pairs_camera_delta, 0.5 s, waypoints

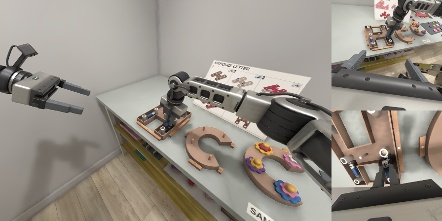R 18 50 529, -14 72 68, 72 55 -43, 13. L -267 -34 354, 78 28 56, 35 54 -76, 110. Base. Head 9 35. Camera 399, 0 -82 -58

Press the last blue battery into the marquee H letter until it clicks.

R: position x=+1 y=+10 z=+6 rotation rx=+0.0 ry=-0.3 rz=-0.2 grip=-13 | L: position x=+0 y=+0 z=+0 | base forward=+0 left=+0 turn_left=+0.0
